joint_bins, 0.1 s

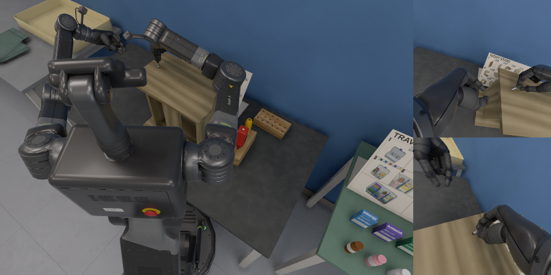R joints 88 11 -72 79 53 -82 58, 582 35 389, 2 7 -100, 99 13 3, 0, tips 15 42 124, 24 56 125, 6 52 124, -10 43 57, -22 41 52. L joints 71 25 -21 49 79 -91 19, 619 197 402, -34 -73 -59, -94 24 24, 5, tips 15 -33 125, 16 -62 126, 7 -44 74, -9 -40 66, -22 -39 59. Torso joints 344. Base. Camera -283 -210 1050, 56 2 -83, 3 -100 0

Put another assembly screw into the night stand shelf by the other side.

127 128 127 129 127 129 129 0 128 129 127 128 127 128 129 127 128 128 128 128 128 128 128 128 128 128 128 128 128 128 14 128 128 128 128 128 128 128 128 128 128 128 128 128 128 128 128 128 128 128
